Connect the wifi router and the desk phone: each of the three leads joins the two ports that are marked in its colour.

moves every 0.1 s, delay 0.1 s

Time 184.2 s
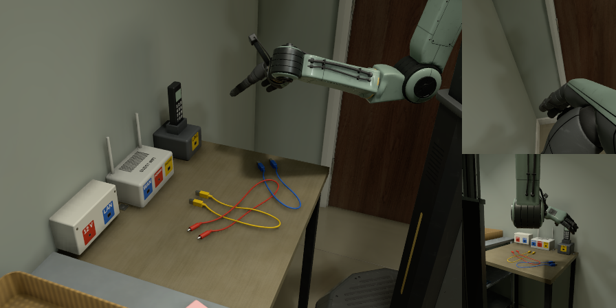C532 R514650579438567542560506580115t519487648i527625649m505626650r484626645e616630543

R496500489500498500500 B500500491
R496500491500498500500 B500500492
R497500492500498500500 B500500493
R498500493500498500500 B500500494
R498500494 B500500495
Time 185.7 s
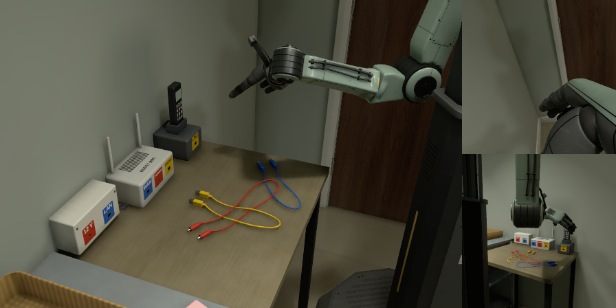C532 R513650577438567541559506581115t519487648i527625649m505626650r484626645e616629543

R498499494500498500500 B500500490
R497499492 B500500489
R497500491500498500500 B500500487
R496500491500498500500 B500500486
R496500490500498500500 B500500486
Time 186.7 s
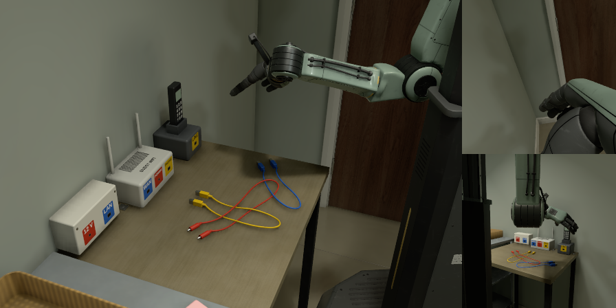C532 R514650579439567542561506579115t519487648i527625649m505626650r484626645e616629543

R494500486500496500500 B500500483
R495500486500497500500 B500500483
R495500485500497500500 B500500483
R494500485500496500500 B500500483
R494500486500496501500 B500500483
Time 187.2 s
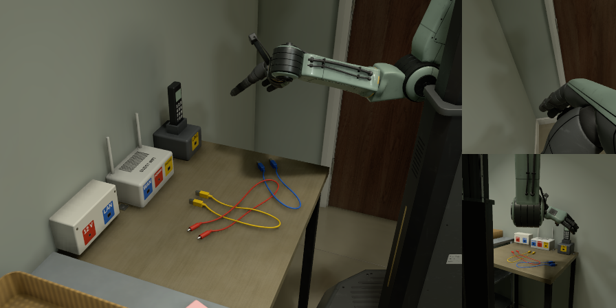C532 R514650579439567542561506579115t519487648i527625649m505626650r484626645e616629543

R495500486500497501500 B500500484
R495500486500497500500 B500500484
R495499486499496500500 B500500485
R495499486499496500500 B500500486
R495500487500497500500 B500500487
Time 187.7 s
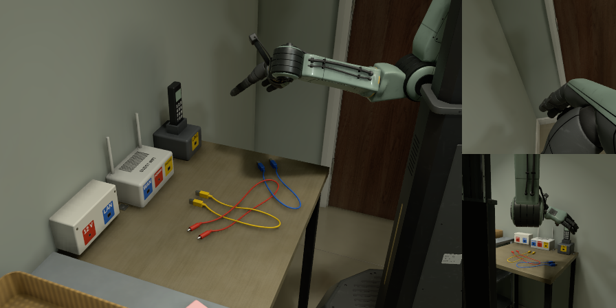C532 R514650579438567542560506579115t519487648i527625649m505626650r484626645e616628543

R495500488500497500500 B500500488
R495500489500497500500 B500500489
R496500490500498500500 B500500491
R497500491500498500500 B500500492
R497500492500498500500 B500500493
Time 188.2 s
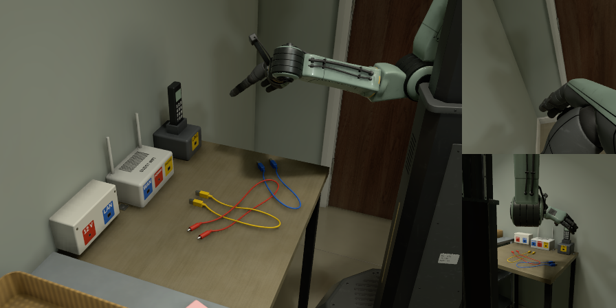C532 R514650579438567541560506580115t519487648i527625649m505626650r484626645e616628542

R497500493500498500500 B500500494
R498500494 B500500496
R499500495500499500500
R499500496
R499500497500499500500
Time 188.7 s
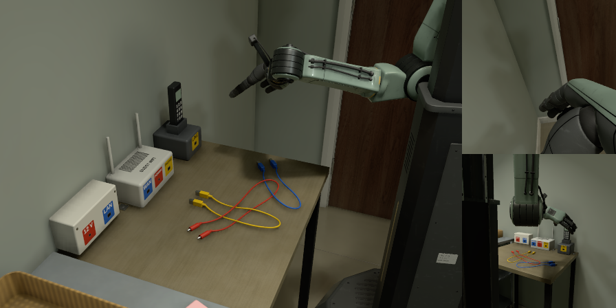C532 R513650577438567541559506581115t519487648i527625649m505626650r484626645e616628542

R499499498
hold
R500500499
hold
R500500500
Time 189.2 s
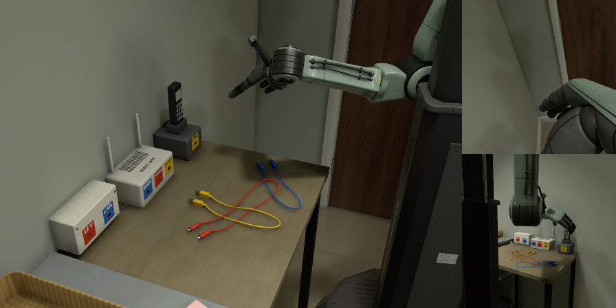C532 R513650576437567540558506581115t519487648i527625649m505626650r484626645e616628542

hold
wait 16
R508501506
R518503512500501500500
R526505518500503500500
R531505522499505499500
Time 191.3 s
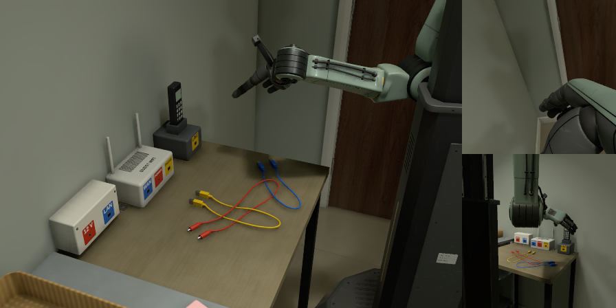C532 R516651578437567540559506581115t519487648i527625649m505626650r484626645e620629543

R536506526499506499500
R540507529500506499500
R542508530500506500500
R543508530499506500500
R543507531500507499500
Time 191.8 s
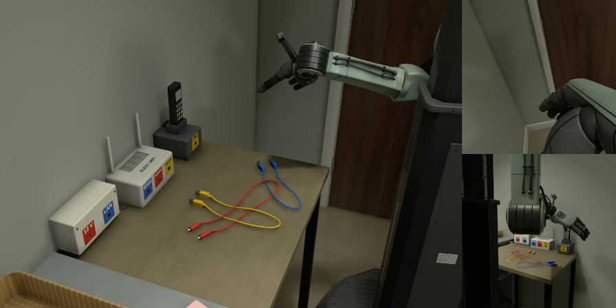C532 R537654593442568545566507575115t519487648i527625649m505626650r484626645e636632547

R542507531500507499500
R542508530500506499500
R542507529500507499500
R538506527500507499500
R532506523500506499500
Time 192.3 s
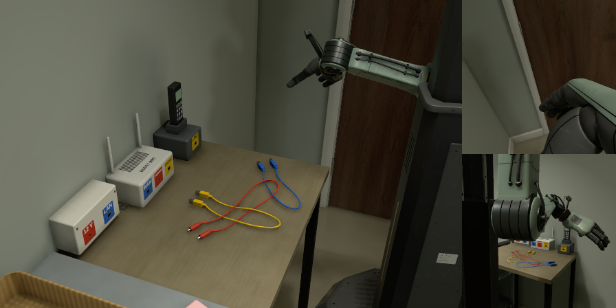C532 R561659610449569550575507566115t519487648i527625649m505626650r484626645e653631546

R526505519500504499500
R520504514
R511502508
hold
hold
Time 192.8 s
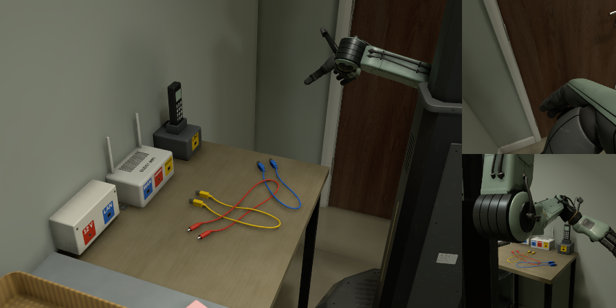C532 R574661619452570553578507562115t519487648i527625649m505626650r484626645e660630542

hold
hold
hold
B494500500
B482500500
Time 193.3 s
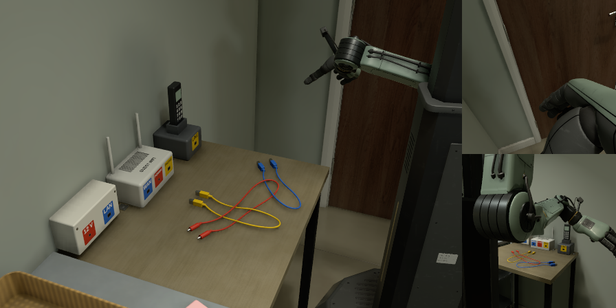C532 R574661619452570553578506562115t519487648i527625649m505626650r484626645e660630542

B470500500
B460500500
B452500499
B447500499
B446500499
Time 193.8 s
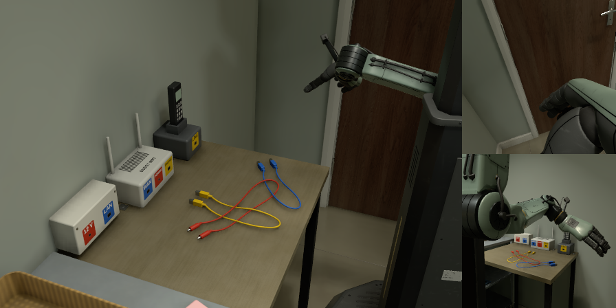C532 R572661605452570553578506562115t519487648i527625649m505626650r484626645e658630525

B447500500
B450500500
B456500499
B465500499
B476500500
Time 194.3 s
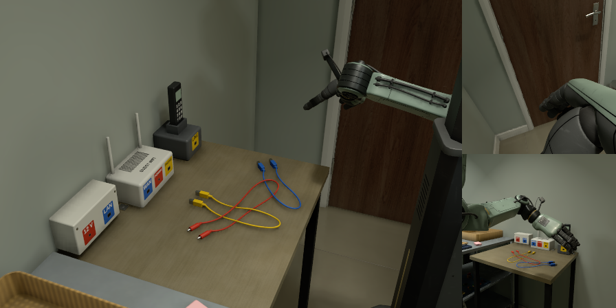C532 R568661574453570553579506562115t519487648i527625649m505626650r484626645e654630497

B489500500
B498500502
B501500506
B501500512
B500500518
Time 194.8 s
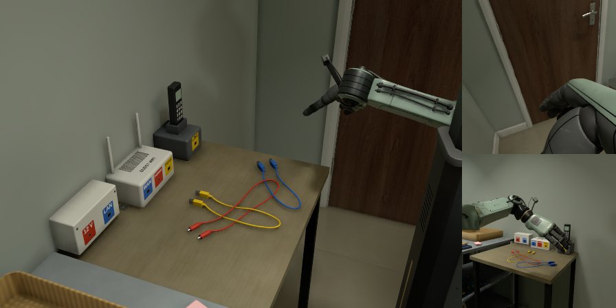C532 R567661568452570553578506562115t519487648i527625649m505626650r484626645e653630491

B500500524
B500500529
B500500534
R499500501 B500500539
R499500499 B500500543
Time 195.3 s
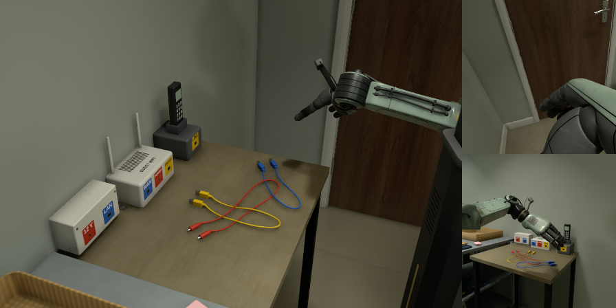C532 R558661561447570548572506569115t519487648i527625649m505626650r484626645e652630492

B500500547
B500500551
B500500555
B500500558
B500500561
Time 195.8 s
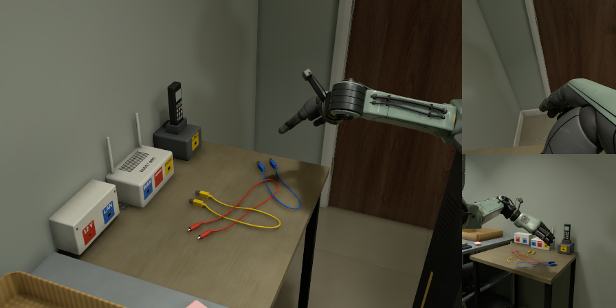C532 R543661545439570537558506581115t519487648i527625649m505626650r484626645e648630495

B500500564
B500500566
B500500567
B500500568
B500500568
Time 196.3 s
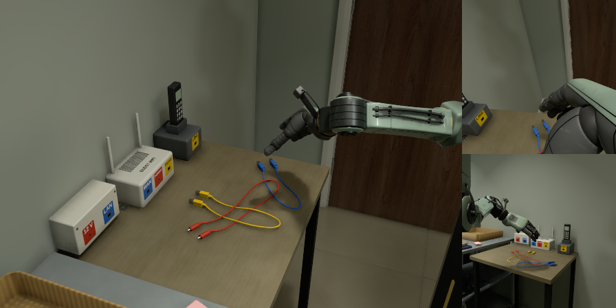C532 R530661523433570523538506592115t519487648i527625649m505626650r484626645e643630498

B500500569
B500500569
B500500568
B500500567
B500500566
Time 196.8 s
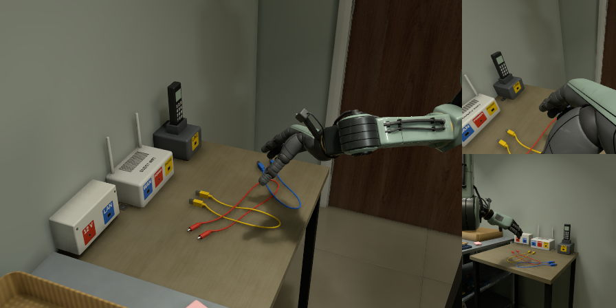C532 R521661491429570503510506599115t519487648i527625649m505626650r484626645e637630500

B500500564
B500500560
B500500557
B500500554
B500500551
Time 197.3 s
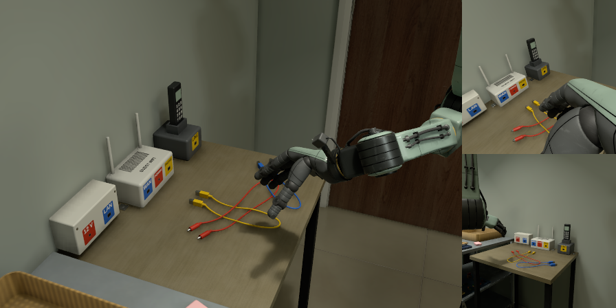C532 R521661464430570486486506599115t519487648i527625649m505626650r484626645e631630499

B500500546
B500500542
B500500538
B500500533
B500500527
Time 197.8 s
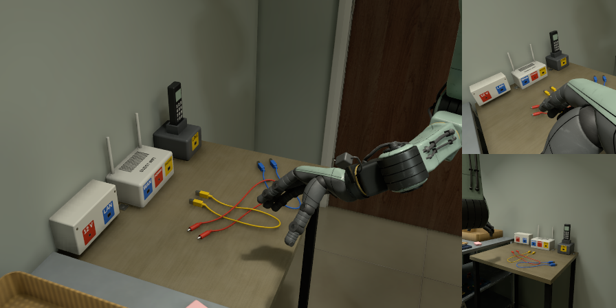C532 R525661444434570474469506595115t519487648i527625649m505626650r484626645e627630499

B500500522
R500500501 B500500517
B500500511
B500500505
hold
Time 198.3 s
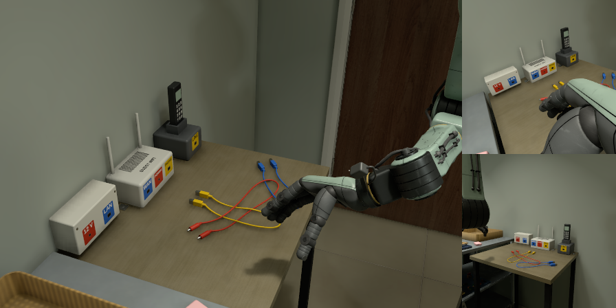C532 R527661436436570469462506592115t519487648i527625649m505626650r484626645e625630498

hold
hold
Ri498500500m500490500r500497500
Ri496500500m500464493r500471500
Ri494500499m501438469r501436480
Ri494500499m502441451r502431450
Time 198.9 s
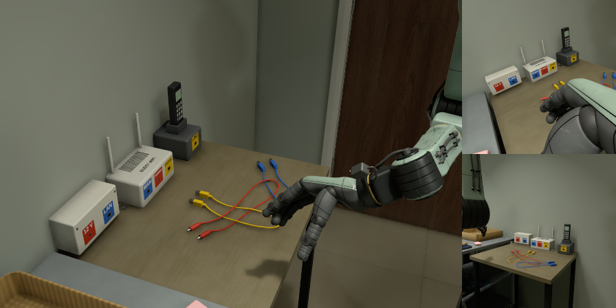C532 R527661436436570469462506592106t519487648i524625649m505600646r484608646e625630498

Rm503466450r503455442
Rr502485459
hold
Rm500499496r500499493
Rr500501495
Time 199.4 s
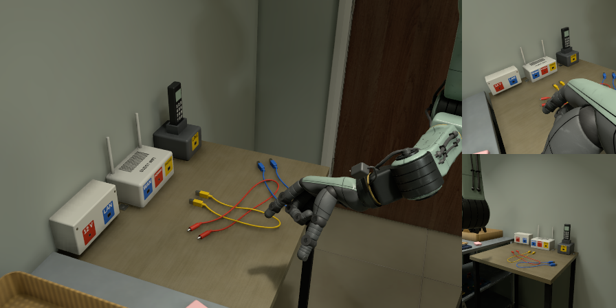C532 R527661436436570469462506592083t520487648i519625648m508553591r487548584e625630498

hold
hold
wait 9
R497502506t500502501i500492502
R495503512500501500500t500505501i500488502
R493504517500503500500t500508501i500487501
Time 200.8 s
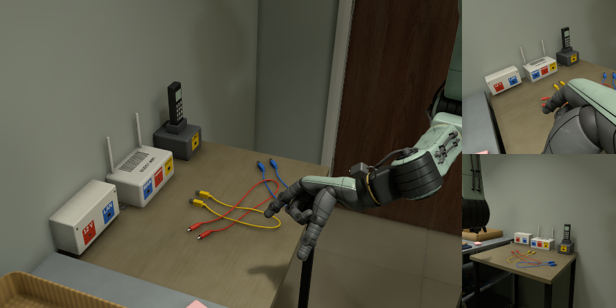C532 R527661437436570469462506592081t520487648i519623649m507552589r487549580e626630498

R491506520501506499500t500510501i500489500
R489507523501509499500t500510501i500490500
R488507524501511499500t500507500i500489500
R488508526501512498500t500505499i500489500
R487509528502512498500t500503498i500489500
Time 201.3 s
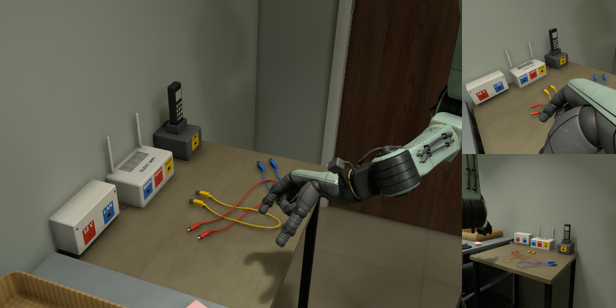C532 R522665448434572477474506596057t520501651i520603650m507552589r487549580e627630497

R487510528502511499500t500506499i500489500
R487509528501510499500t500508500i500489500
R487509528501510498500t499510500i500489500
R487509528501511498500t500511500i501489500
R487510528501510499500t500511500i501493500
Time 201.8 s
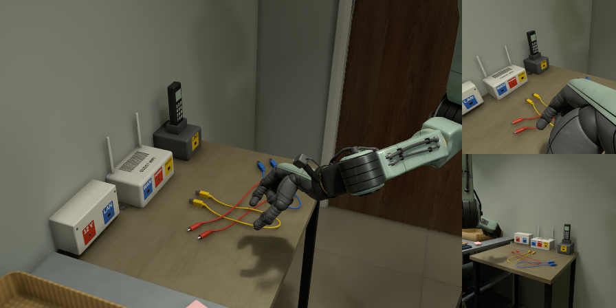C532 R514670465433574492494505600040t520510649i520586650m508552589r487549580e625631491

R487510527501510499500t500511500i500495500
R487510527501510498500t500511500i500496500
R487511528501510498500t500511500
R487512528501510499500t500511500
R486511527501510499500t500504499i500494499
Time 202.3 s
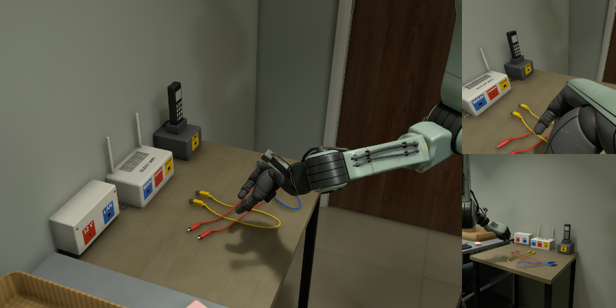C532 R507676481436576505513504599018t519527649i521577650m508552589r487549580e620632486

R487511527501511498500t501514496i502483495m500500497r500500497
R487512527501511498500t500501500i500501500m500501500r500499500
R487513525501511498500t500503500i500500499
R487514525501512498500t501510498i501494498m500500498r500500498
R488514524501511498500t500499501i499505501m500500501r500500501
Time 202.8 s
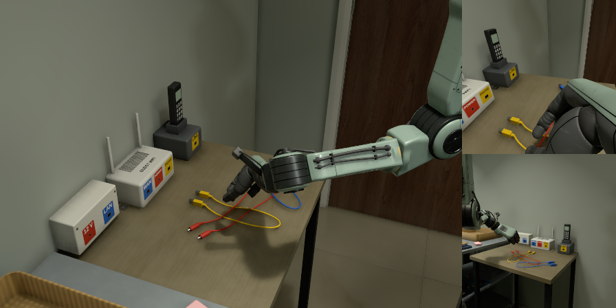C532 R500683496440578519532502595006t520537648i521571649m508553589r487548579e609632481

R489515522501508499500
R492515518501505499500r500500502
R494514513
R496511508
R499509505
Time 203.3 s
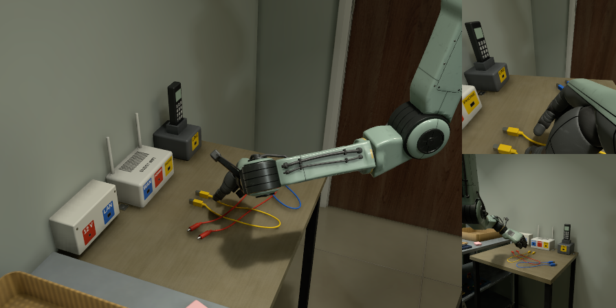C532 R494691508445579528544500590009t520536649i521576650m508553590r487548580e597630480

R500505502
hold
hold
hold
hold
R495502502
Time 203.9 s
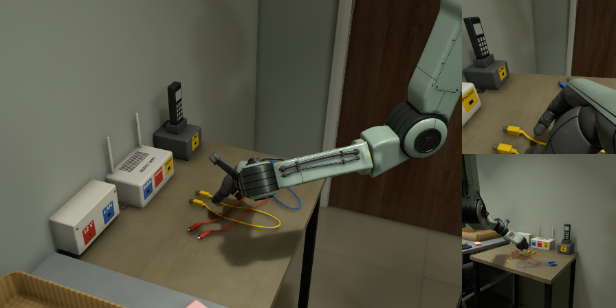C532 R494694509445579528544500590009t520536649i521576650m508553590r487548580e597630480

R489505505499499500500
R484508508
R482510509500499500500
R482512508
R485513507
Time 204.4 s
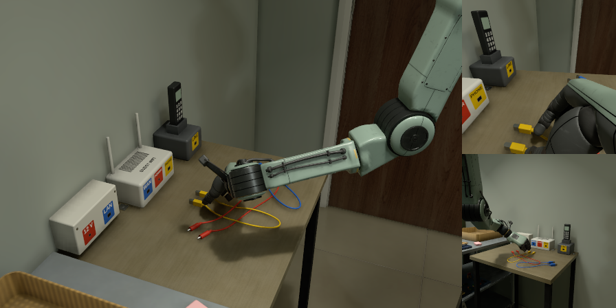C532 R487698513445579526543500590009t520536649i521576650m508553590r487548580e590628480

R488512505
R492511504
R495508502
R497506501
hold
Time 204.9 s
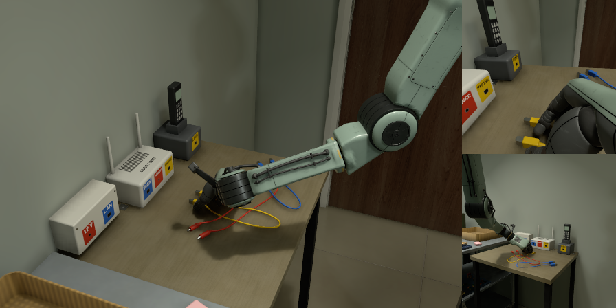C532 R481704515444579526543500590009t520536649i521576650m508553590r487548580e581626479

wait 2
Rt498502500
Rt498506500i500497501
R500502500
R500502501500500500500t499506499i501496500
Rt499506500i501494500
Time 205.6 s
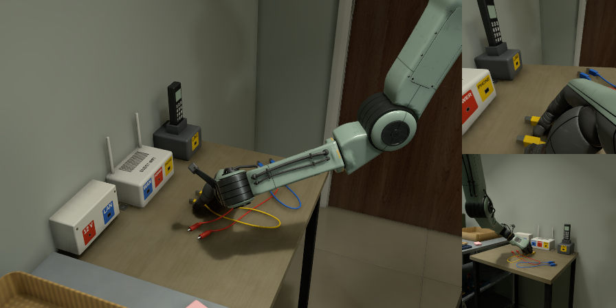C532 R481704515444579526543500590006t521539649i521574651m508553590r487548580e580625479

Ri501494500
Rt498505500i500494500
Rt499505498i501495498
Rt499513495i502488495m500500496r500500497
Rt500520492i503481492r500500496
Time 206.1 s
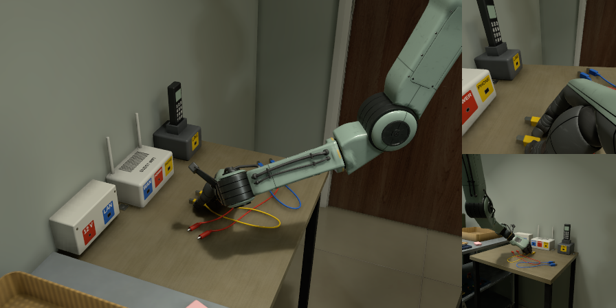C532 R481704515444579526543501590000t521542650i521569651m508553590r487548580e581625480

Rt500521492i503481492m500500496
R501501500t500521492i503481492m500500496r500500496
R501500500t500520493
Rm500500496r500500497
Rt500517494i503483494m500500496r500501497
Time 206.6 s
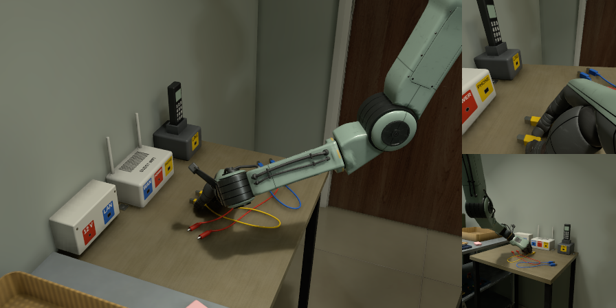C532 R481704515444579526543501590000t522544648i522569650m508553583r487548574e581625480

R500497500t499511497i502489497r500501497
R500494500t499509497i502491497m500500497r500501497
R500490500m500500497r500501497
R500488500m500500497
R500487500m500501497r500501498
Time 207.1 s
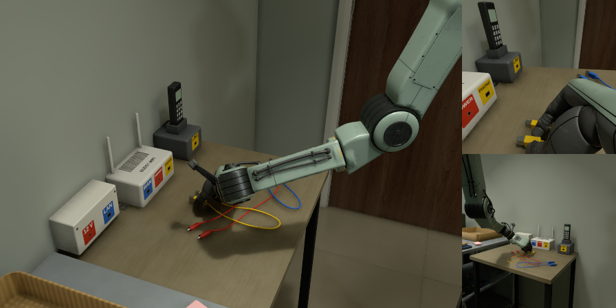C532 R481701515444579526543500590000t520543649i522569650m508553578r487550569e582626480

R500487500
R500492500
R500497500
hold
hold
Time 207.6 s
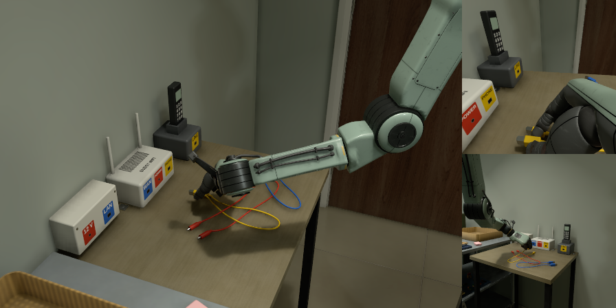C532 R481697515444579526543500590000t520543648i522569650m508554576r487551568e584627480

hold
Rt502509497i501491497r500501500
Re502504500
Re503508500
R500499500e504511501
Re504513501
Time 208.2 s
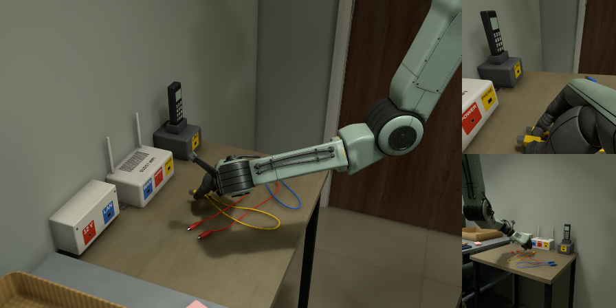C532 R481697515444579526543500590000t521543648i522569650m508554576r487551568e585628480

Re504516501
Re504518501
Re504519501
Re504520501
Re504521500
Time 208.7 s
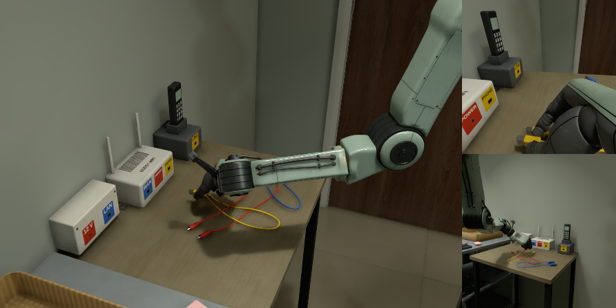C532 R481696515444579526543501590000t521543648i522569650m508554576r487552568e587637480

Re503521500
Re502521500
Re502521500
Re501521500
Re501521500
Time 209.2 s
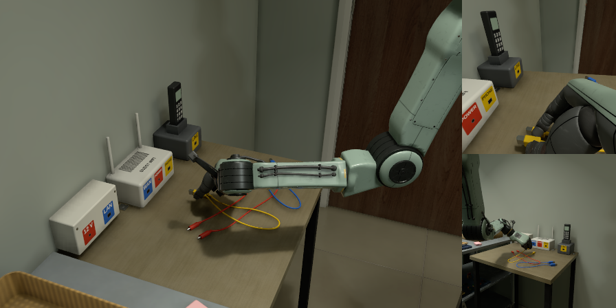C532 R482696515444579526543501590000t521543648i522569650m508554576r487552568e589649480

Re500521500
Re499519500
Re499517500
Re499515500
R500501500e499513500
